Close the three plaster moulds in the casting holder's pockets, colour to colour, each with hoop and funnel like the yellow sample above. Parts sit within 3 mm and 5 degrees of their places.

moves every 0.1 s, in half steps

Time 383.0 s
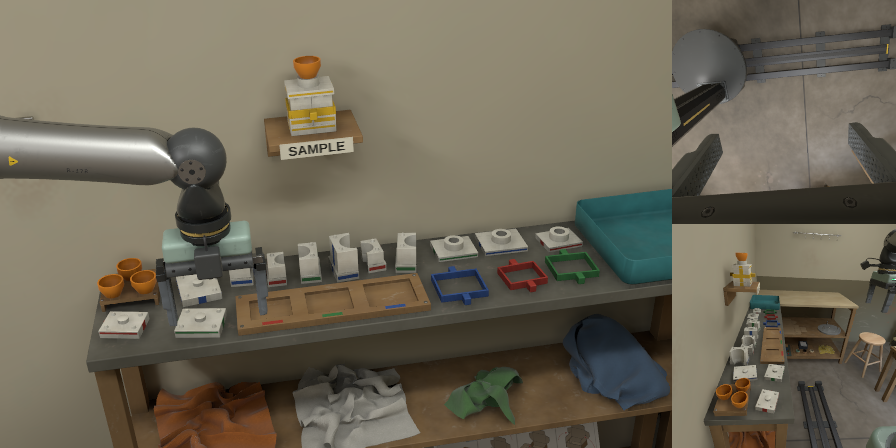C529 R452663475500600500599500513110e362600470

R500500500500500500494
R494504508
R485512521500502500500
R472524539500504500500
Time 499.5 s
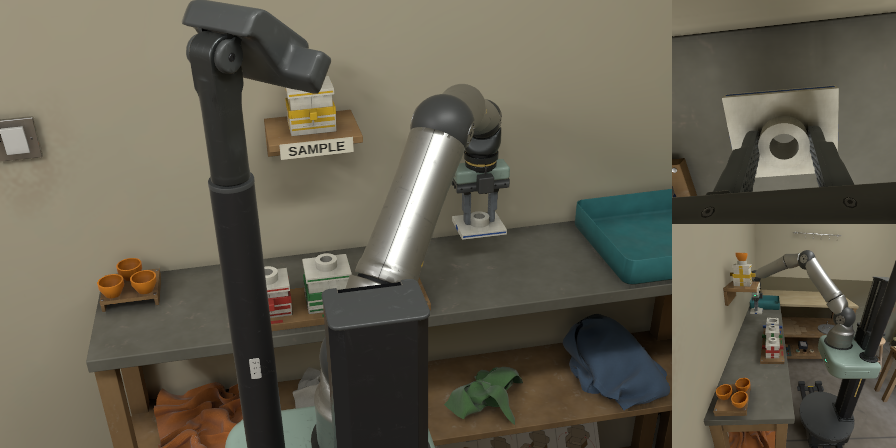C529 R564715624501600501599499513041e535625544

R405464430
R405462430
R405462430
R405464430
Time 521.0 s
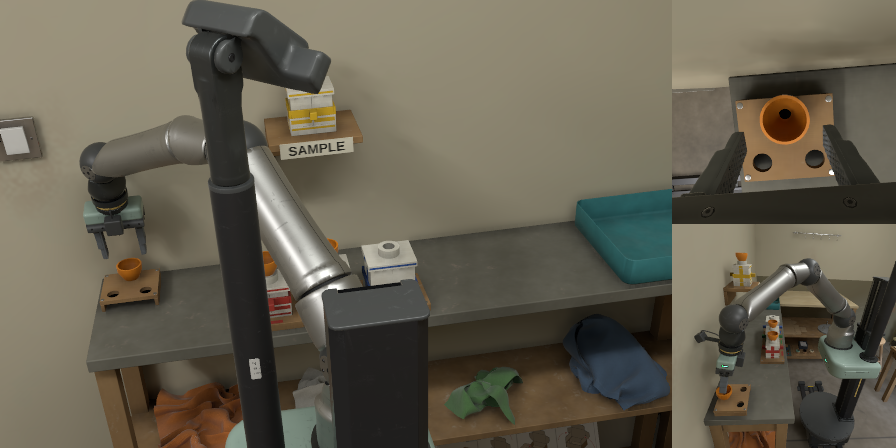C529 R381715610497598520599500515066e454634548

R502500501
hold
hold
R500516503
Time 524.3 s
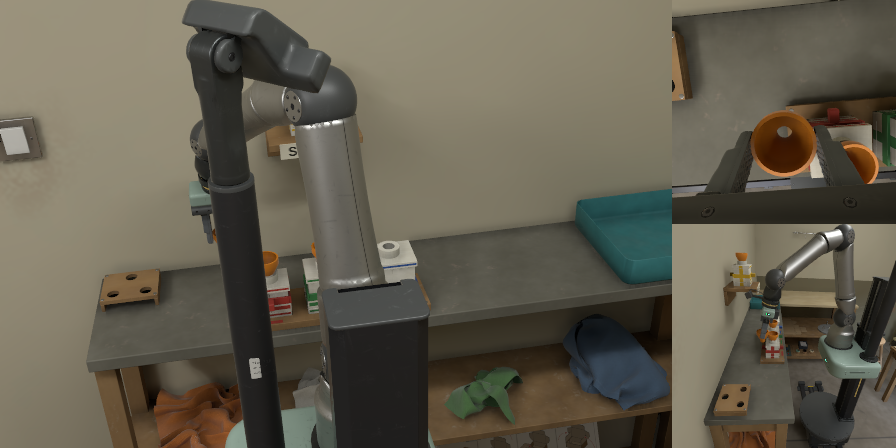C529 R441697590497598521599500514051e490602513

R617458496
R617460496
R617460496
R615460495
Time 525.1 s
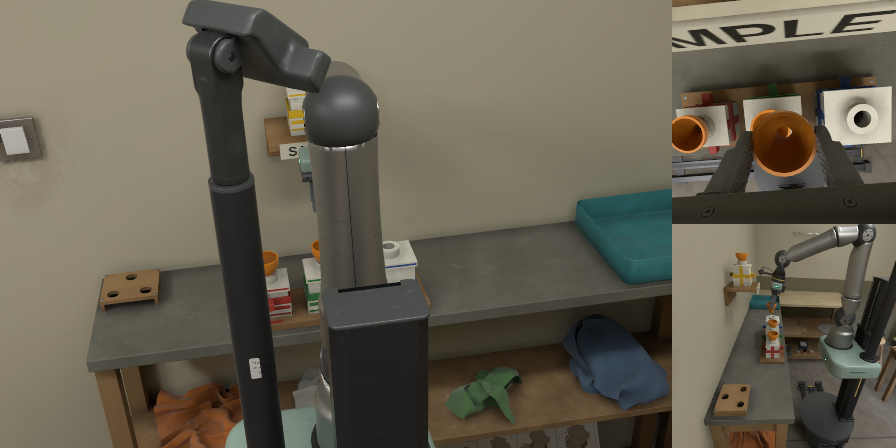C529 R493683588497598521599500514051e497598490

R613530501501500498500
R598544502
R578550502
R555542503
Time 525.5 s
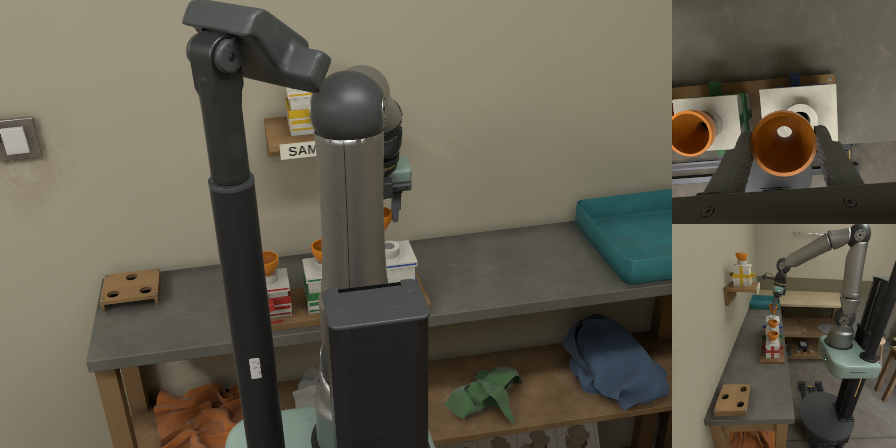C529 R513693588497598521599500514051e500598494

R533528502
R514514501
hold
hold
hold
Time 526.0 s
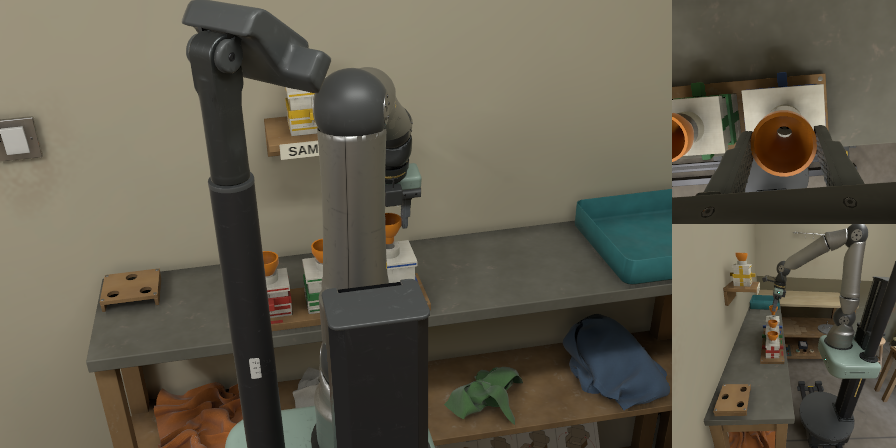C529 R516696589497598521599500514051e501598497

R500510503
R501520506
R499524504
R499524502
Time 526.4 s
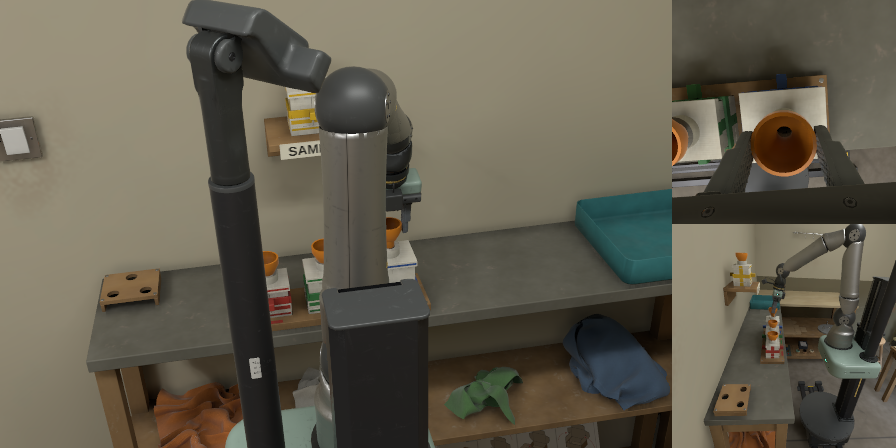C529 R516699589497598521599500514051e501599499

R500524500
R500522500
hold
R500502500
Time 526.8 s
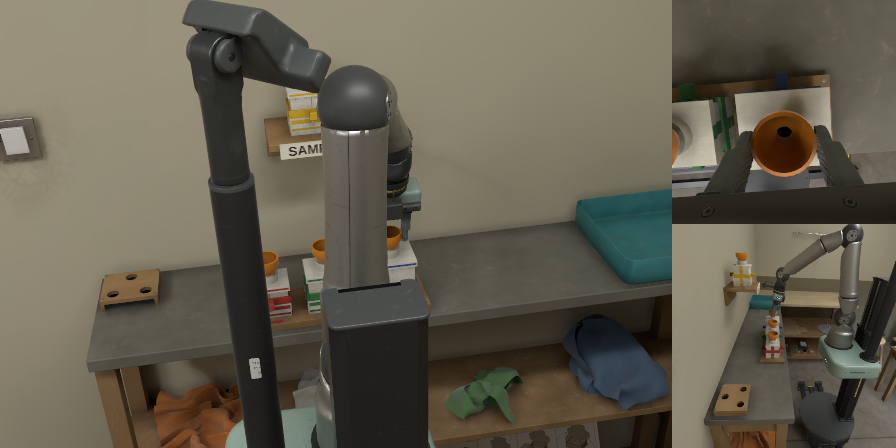C529 R516703589497598521599500514051e502599501

R500502500
hold
R500502500500500500539
hold
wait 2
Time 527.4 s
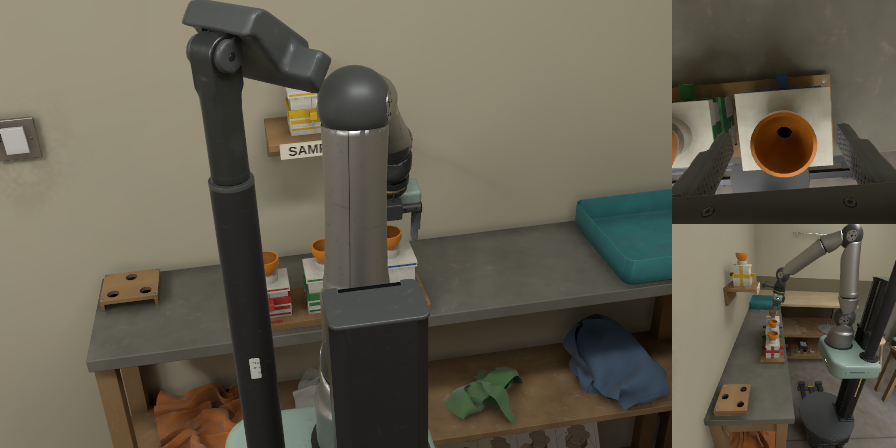C529 R516703589497598521599500514090e502599501

R500498500
R500484497
R501468491
R504456478
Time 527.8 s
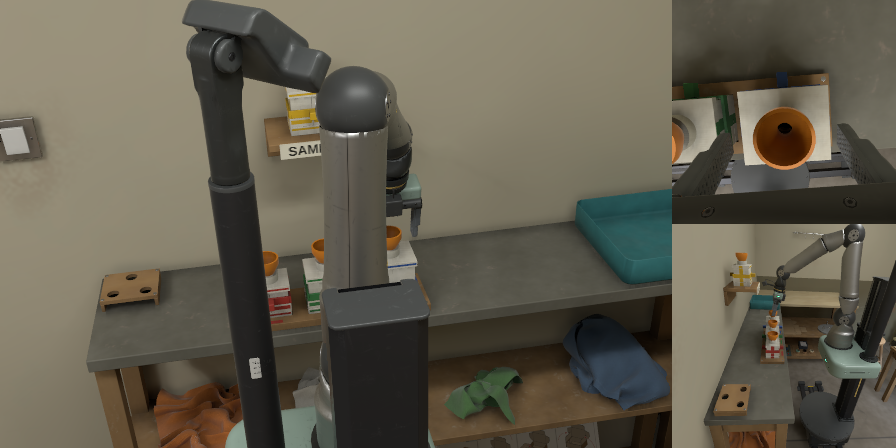C529 R516700589497598521599500514090e501598499

R506452462
R510458435
R514470416
R511476417e469506420
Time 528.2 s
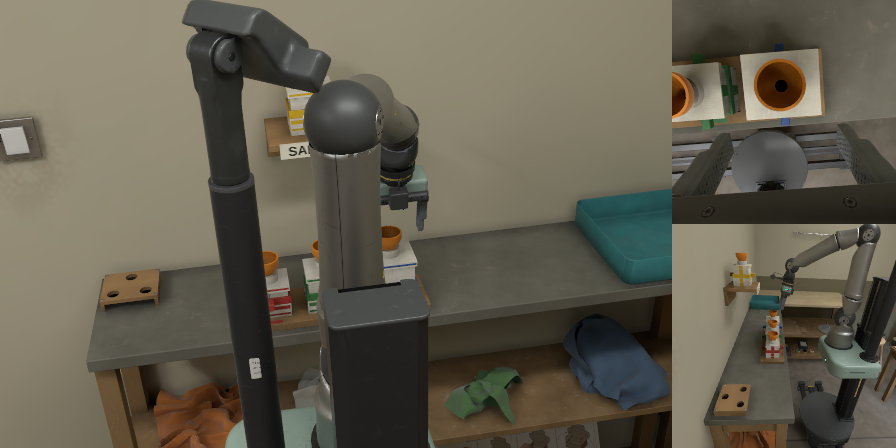C529 R518691575497598521599500514090e497598483

R510480428e471510432
R507486446497500500500e479510450
R504492464
R502496484
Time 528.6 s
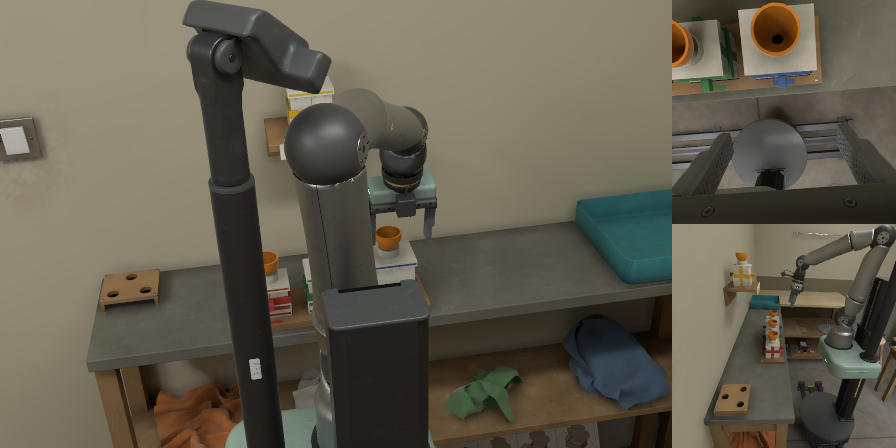C529 R520688563497598521599500514090e492600471

hold
hold
hold
hold
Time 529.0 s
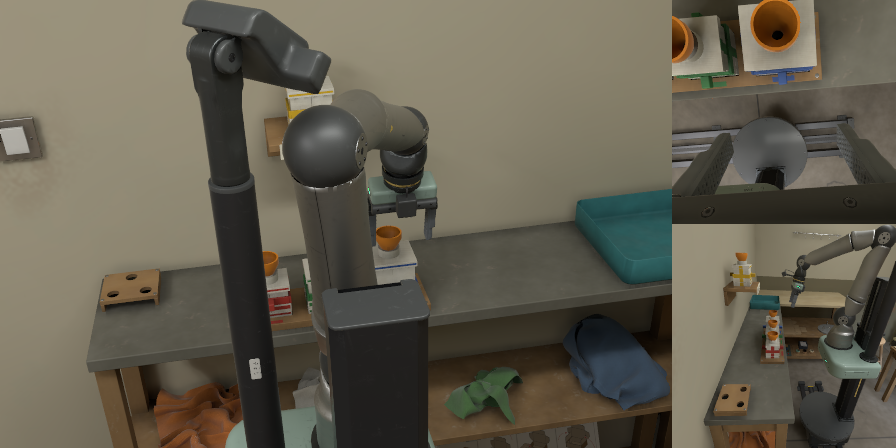C529 R520687562497598520599500514090e492600470

hold
hold
hold
hold
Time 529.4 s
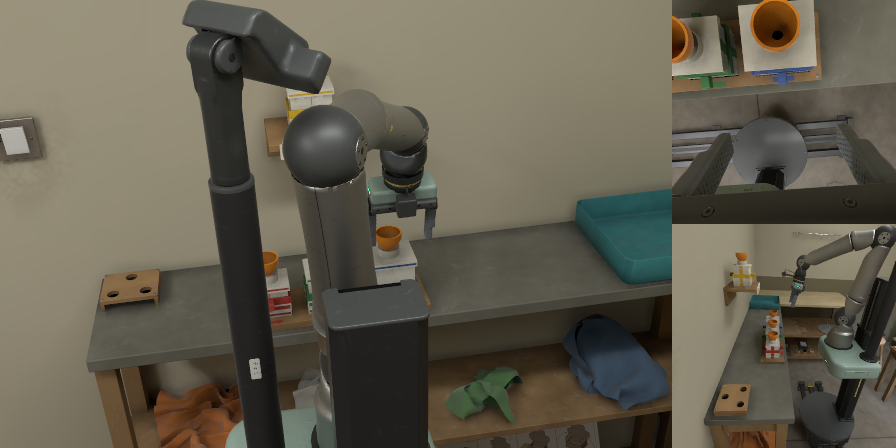C529 R520687563497598520599500514090e492600470

hold
